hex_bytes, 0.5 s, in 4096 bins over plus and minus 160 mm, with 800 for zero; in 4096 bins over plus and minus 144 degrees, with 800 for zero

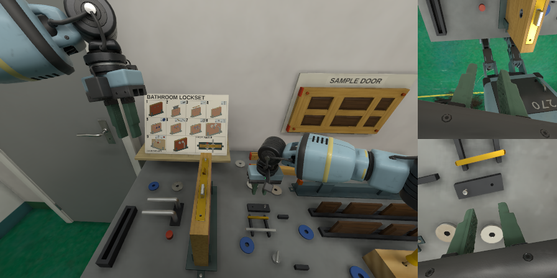R 197 502 367, 0 100 1, -100 0 3, 30. L -180 177 285, 12 96 -27, 95 -19 -25, 28. Base. Head 2 35. Camera 1429, 0 57 82, 100 0 0

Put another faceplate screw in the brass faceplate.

8666649BC7FB8057F9BAD800800800800800800BDA800800800800800
